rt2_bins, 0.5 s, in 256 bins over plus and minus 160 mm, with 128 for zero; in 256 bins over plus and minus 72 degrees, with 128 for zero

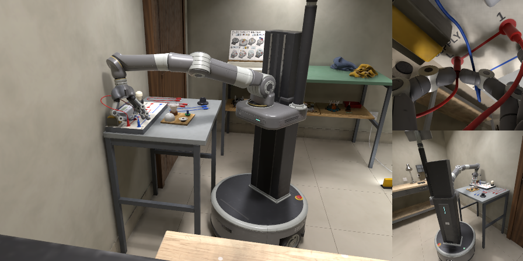R 701 -279 860, 2 24 -97, -100 5 -1, 3, tips 0 -15 159, 30 95 176, 0 12 161, -30 95 176. Base. Camera 1254 1045 1396, -54 -74 -39, -80 59 -1

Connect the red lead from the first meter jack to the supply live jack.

0 129 128 143 128 127 128 221 128 106 138 128 150 113 128 158 144 128 150 114 128 128 128
